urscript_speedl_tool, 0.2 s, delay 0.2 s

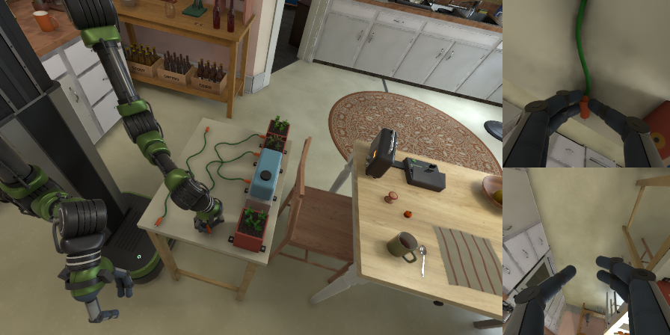R -242 686 106, 30 92 -26, 12 23 97, 29, tips 0 -23 146, 12 22 147, -12 22 147. L -61 846 387, -5 100 -6, 96 6 26, 6, tips 0 10 142, 12 -12 145, -12 -14 145. Base. Camera 877, 9 77 63, 99 -12 0

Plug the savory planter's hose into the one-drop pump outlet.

speedl(in_tool([0.000, 0.000, 0.000, 0.00, 0.00, 0.00]), a=5) # right
rq_move(197) # right
set_thumb([0.000, 0.000, 0.000]) # right
set_index([0.000, 0.000, 0.000]) # right
set_middle([0.000, 0.000, 0.000]) # right
speedl(in_tool([0.051, 0.057, -0.108, -0.26, -0.41, -0.51]), a=5) # left
rq_move(255) # left
set_thumb([0.000, 0.000, 0.000]) # left
set_index([0.000, 0.000, 0.000]) # left
set_middle([0.000, 0.000, 0.000]) # left
set_base([0.000, 0.000, 0.00])
